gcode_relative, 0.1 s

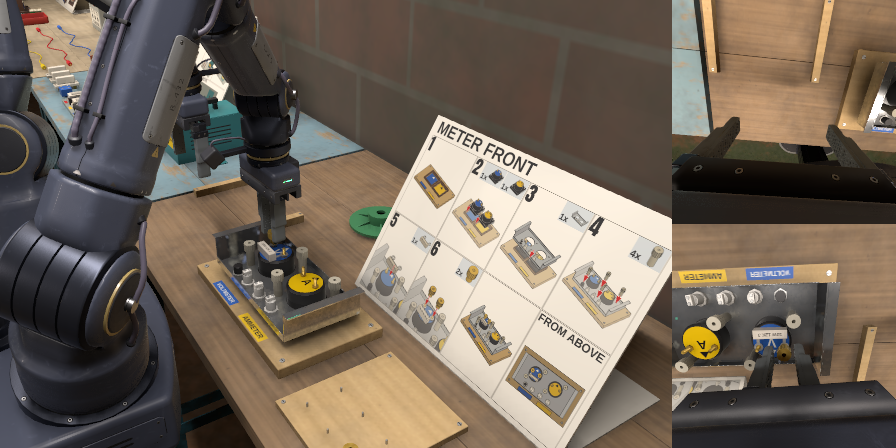R 387 25 95, 1 -1 -100, -5 100 -1, 25. L 335 238 151, 1 0 -100, 1 -100 0, 110. Base. Camera 15 -777 595, 45 74 -49, 85 -52 0

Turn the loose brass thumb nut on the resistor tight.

T1 G91 G1 X0.1 Y-0.5 Z0.3 A0.0 B0.0 C9.5 S0.0
